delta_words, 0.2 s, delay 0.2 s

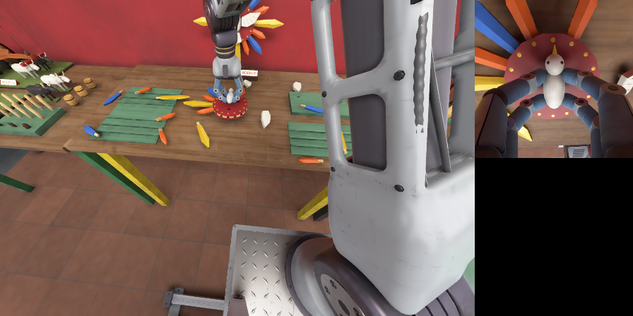R -29 374 550, 5 100 2, 100 -5 -7, 16, tips 18 -15 146, 18 16 146, -18 16 146, -18 -17 146. Base. Camera 1299, 0 83 56, 100 0 0

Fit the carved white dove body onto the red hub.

R down 15 near 1 close 15t500508497i500489496m500486495r500512495 B500500500
